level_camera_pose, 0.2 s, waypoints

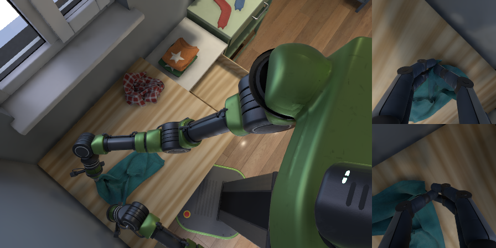R -389 1066 84, -33 94 -9, -46 -7 89, 0, tips 0 0 140, 12 3 144, -12 3 144. L -248 1071 -85, -12 99 -6, -99 -12 11, 0, tips 0 7 145, 12 -4 146, -12 -5 147. Base. Camera 1918, 3 96 28, 100 -3 0
R403766271467594491454493589000t500500500i500500500m500500500 L438768229488599494401488511000t500500500i500500500m500500500 B500500500

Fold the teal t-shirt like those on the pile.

R403767271467594491454492588000t500502498i500495498m500496498 Lt500475485i500520489m500521489
